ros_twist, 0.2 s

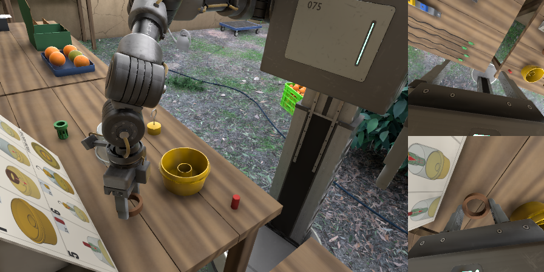R 633 -149 866, 1 0 -100, -83 -56 -1, 56. L 561 295 1160, 0 0 -100, 0 -100 0, 110. Base. Camera 864 226 1340, -65 -52 -56, -67 74 9

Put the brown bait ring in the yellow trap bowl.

right_twist: {linear: {x: -0.112, y: 0.001, z: 0.137}, angular: {x: 0.00, y: 0.03, z: 0.00}}
right_gripper: {position: 0.051}
left_twist: {linear: {x: 0.000, y: 0.000, z: 0.000}, angular: {x: 0.00, y: 0.00, z: 0.00}}
left_gripper: {position: 0.110}
cmd_vel: {linear: {x: 0.000, y: 0.000}, angular: {z: 0.00}}
